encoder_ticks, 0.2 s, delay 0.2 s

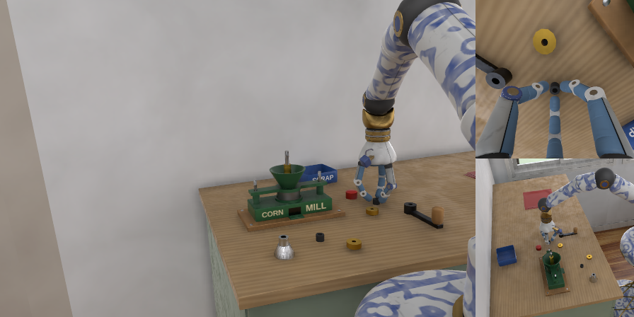R joints 11 50 -6 75 6 56 -30, 609 -146 23, 0 0 -100, 98 19 0, 22, tips 0 -19 146, 16 9 147, -16 10 147. Torso joints 577. Base. Camera -213 364 369, 96 -17 -23, -19 -98 -8
2177,2615,1980,2899,2114,2681,1710,22,0,-19,146,16,9,147,-16,10,147,577,0,0,2048

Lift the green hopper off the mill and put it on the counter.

2124,2533,1955,2883,2120,2780,1836,74,0,-47,147,41,23,147,-41,24,147,578,0,0,2048
